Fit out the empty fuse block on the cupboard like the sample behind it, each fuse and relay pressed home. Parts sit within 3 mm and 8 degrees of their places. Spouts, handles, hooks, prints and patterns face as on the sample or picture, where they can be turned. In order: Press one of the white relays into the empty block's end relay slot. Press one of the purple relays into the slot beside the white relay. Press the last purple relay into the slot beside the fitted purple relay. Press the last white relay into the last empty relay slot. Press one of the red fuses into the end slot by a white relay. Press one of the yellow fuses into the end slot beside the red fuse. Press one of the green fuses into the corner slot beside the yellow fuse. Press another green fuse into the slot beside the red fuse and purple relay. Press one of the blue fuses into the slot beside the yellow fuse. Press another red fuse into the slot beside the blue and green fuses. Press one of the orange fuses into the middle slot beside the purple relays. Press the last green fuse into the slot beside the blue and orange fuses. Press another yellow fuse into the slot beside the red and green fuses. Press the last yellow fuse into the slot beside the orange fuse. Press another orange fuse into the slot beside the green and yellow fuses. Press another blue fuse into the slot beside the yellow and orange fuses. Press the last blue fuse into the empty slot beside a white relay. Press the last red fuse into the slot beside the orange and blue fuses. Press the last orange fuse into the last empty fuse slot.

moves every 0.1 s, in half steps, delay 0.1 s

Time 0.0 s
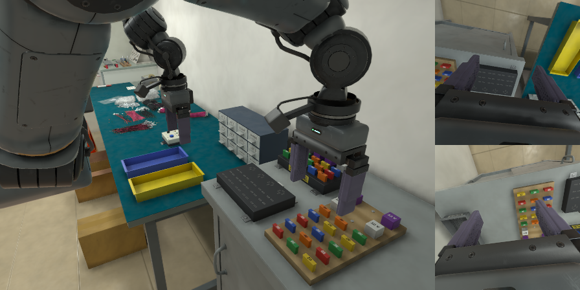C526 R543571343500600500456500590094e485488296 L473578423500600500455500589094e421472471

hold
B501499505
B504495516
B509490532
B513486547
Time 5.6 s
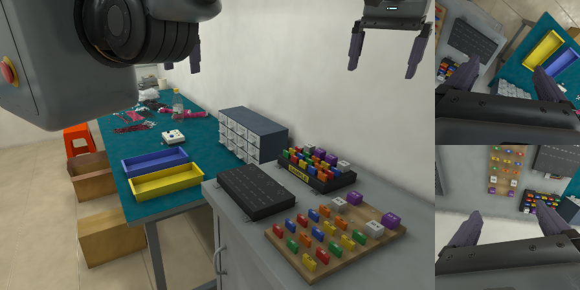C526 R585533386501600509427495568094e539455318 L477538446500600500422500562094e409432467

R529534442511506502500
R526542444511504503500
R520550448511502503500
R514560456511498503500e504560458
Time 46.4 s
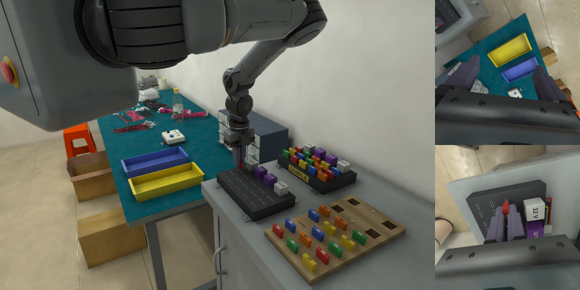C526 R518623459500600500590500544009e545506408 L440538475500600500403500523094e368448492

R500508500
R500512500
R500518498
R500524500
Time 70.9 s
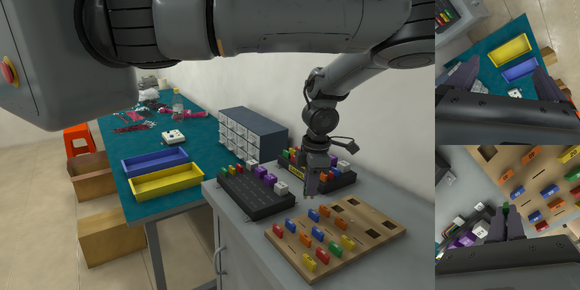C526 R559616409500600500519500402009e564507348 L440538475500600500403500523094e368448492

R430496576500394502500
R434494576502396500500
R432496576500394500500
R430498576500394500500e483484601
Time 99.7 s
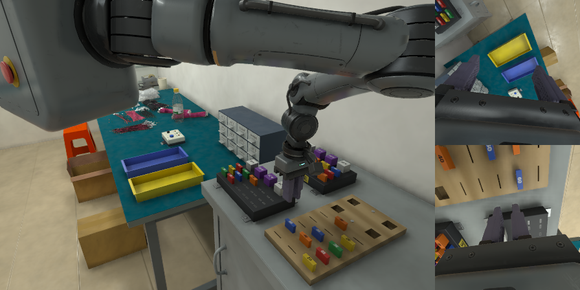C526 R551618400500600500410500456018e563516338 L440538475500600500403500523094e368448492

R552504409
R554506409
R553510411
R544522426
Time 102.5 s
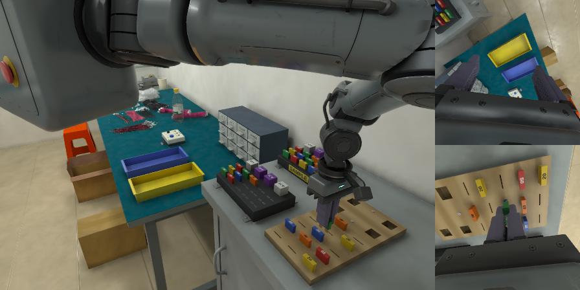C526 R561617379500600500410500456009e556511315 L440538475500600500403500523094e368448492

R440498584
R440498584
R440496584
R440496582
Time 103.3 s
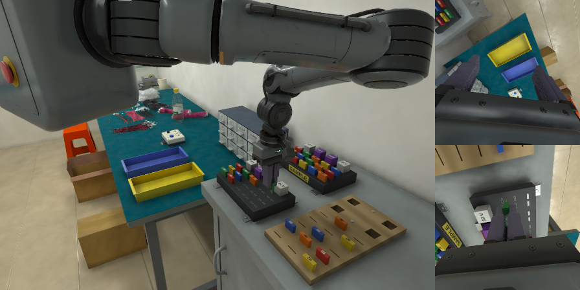C526 R533614418500600500410500456009e563517362 L440538475500600500403500523094e368448492

R446510577e483504599
R457522560e481500583
R474534537e484508553
R488536517e490516525
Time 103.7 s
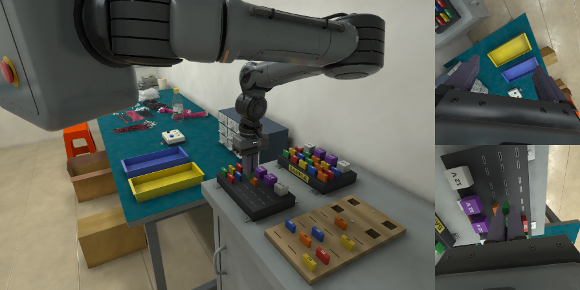C526 R522618434500600500410500456009e559519380 L440538475500600500403500523094e368448492

R495526505e495518505
R500514502e498510500
hold
hold
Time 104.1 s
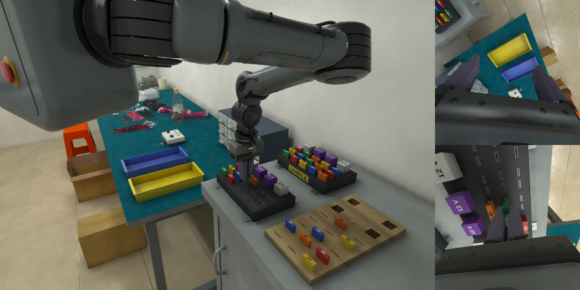C526 R521623435500600500410500456009e558521381 L440538475500600500403500523094e368448492

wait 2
R500502500
R500506500
R500508498
R500510500
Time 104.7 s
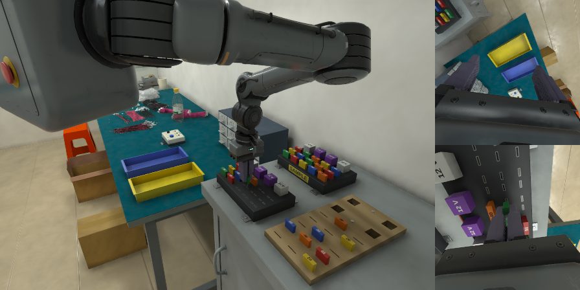C526 R521624435500600500410500456009e558522381 L440538475500600500403500523094e368448492

R500518500
R500526500
R500526500
R500526498
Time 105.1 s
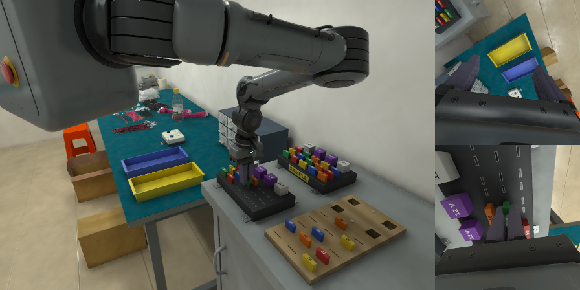C526 R521626435500600500410500456009e558523381 L440538475500600500403500523094e368448492

R500526498
R500520498
R500508498
R500500498
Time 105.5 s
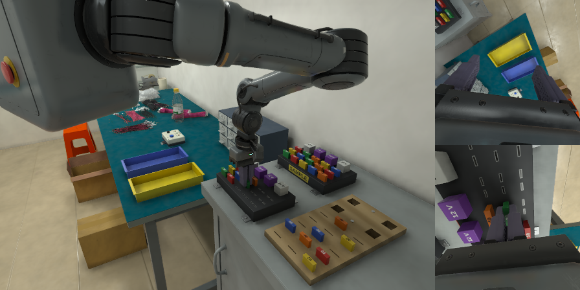C526 R521627435500600500410500455009e558524381 L440538475500600500403500523094e368448492

hold
R500498500
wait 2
R500498500500500500510
R500498498500500500509
hold
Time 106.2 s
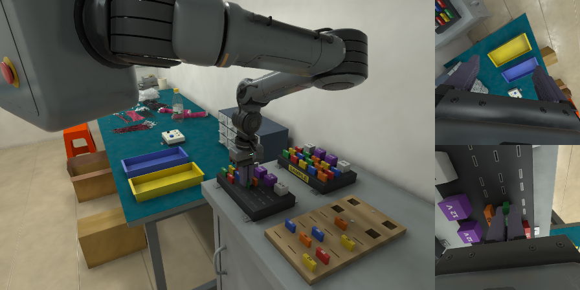C526 R521627435500600500410500456009e558524381 L440538475500600500403500523094e368448492

hold
hold
R500500502
R500494502
R500482500
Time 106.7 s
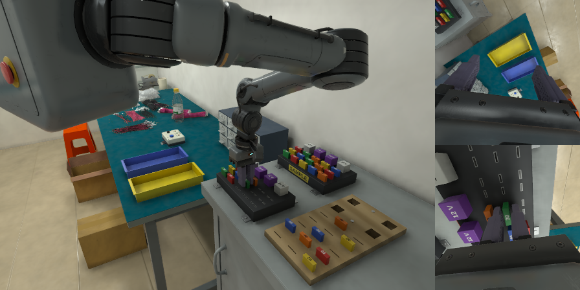C526 R521627435500600500410500456018e558524381 L440538475500600500403500523094e368448492

R502470493
R507460480
R516462457
R527474432e522474429
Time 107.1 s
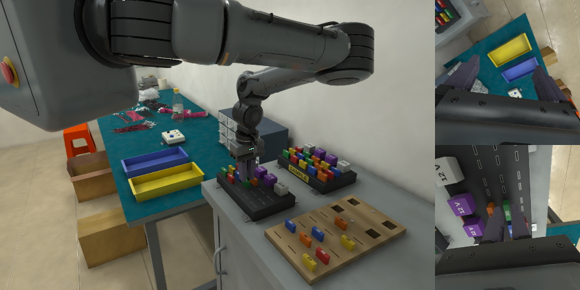C526 R522620432500600500410500456018e561519375 L440538475500600500403500523094e368448492

R534490412e520476411
R536498403e514486396
R536504401e506492389
R538506400
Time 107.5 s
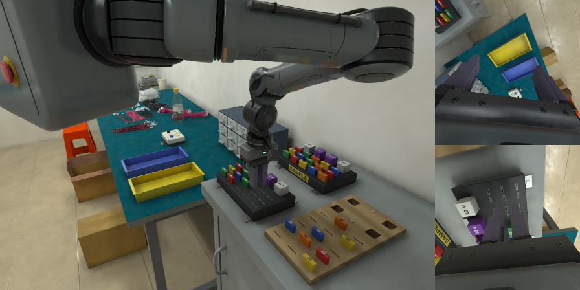C526 R530617412500600500410500456018e564516353 L440538475500600500403500523094e368448492

R538504400
R536504401
R536504401
R538504402
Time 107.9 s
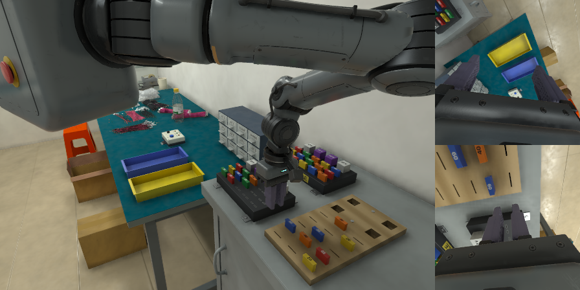C526 R538618390500600500410500456018e560513326 L440538475500600500403500523094e368448492

R538506402
R538506402
R534514412
R528530427
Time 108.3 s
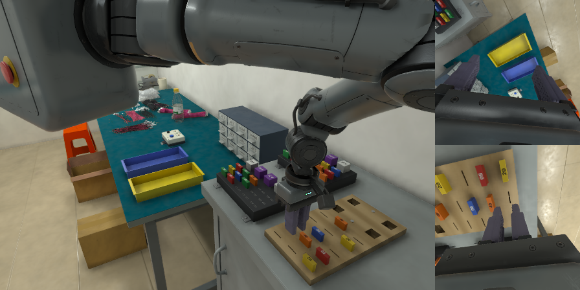C526 R547620369500600500410500456018e550509305 L440538475500600500403500523094e368448492

R517544453
R509550477
R503544495
R500528500
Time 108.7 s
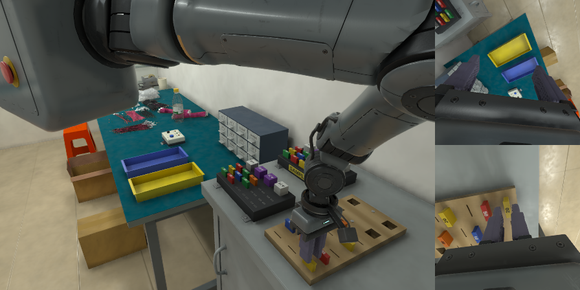C526 R550629360500600500410500455018e549510305 L440538475500600500403500523094e368448492

R498514500
R500506500
hold
hold
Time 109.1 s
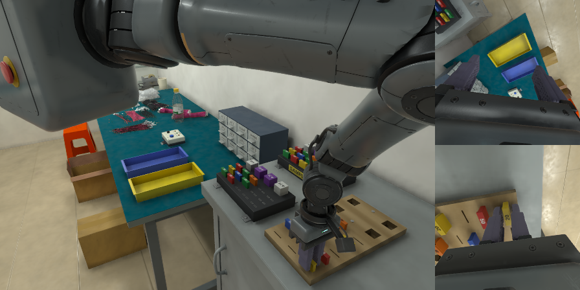C526 R550632360500600500410500456018e550511306 L440538475500600500403500523094e368448492

hold
R500500500500500500482
hold
hold
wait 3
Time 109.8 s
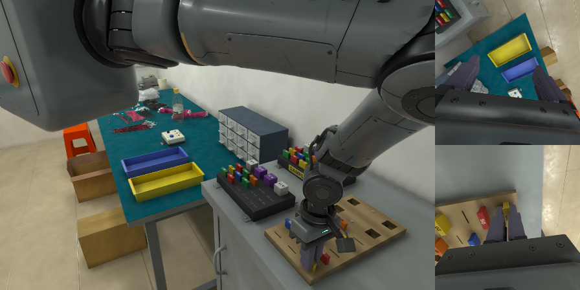C526 R550632360500600500410500456009e550511306 L440538475500600500403500523094e368448492

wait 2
R500494500
R500482500
R499464504
R495444512
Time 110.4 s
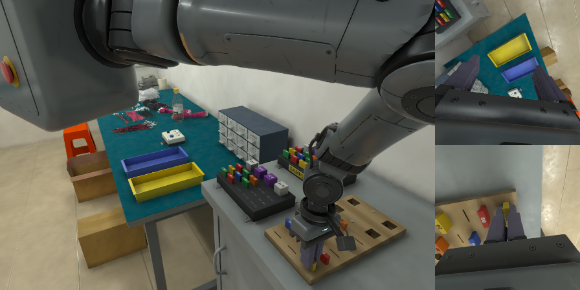C526 R550629360500600500410500456009e549510304 L440538475500600500403500523094e368448492

R486440528
R475448551
R464464574
R459482586e551512582
